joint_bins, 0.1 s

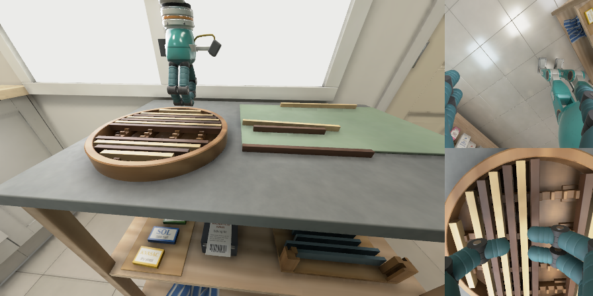R joints 89 69 -81 95 -84 81 96, 492 -274 89, 0 0 -100, -63 78 -1, 17, tips 0 -18 129, 12 17 131, -12 17 131. L joints 61 101 -18 110 -64 115 -52, 320 403 313, 0 -1 -100, 0 -100 1, 126, tips 0 75 145, 12 -74 147, -12 -74 147. Torso joints 480. Base. Head -46 33. Camera 170 -64 196, 59 -61 -54, -72 -70 0

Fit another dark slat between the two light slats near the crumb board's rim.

127 146 128 144 129 125 126 36 128 128 128 128 128 128 128 128 128 128 130 130 128 130 128 128 255 128 128 128 128 128 128 128 128 128 127 128 128 128 128 128
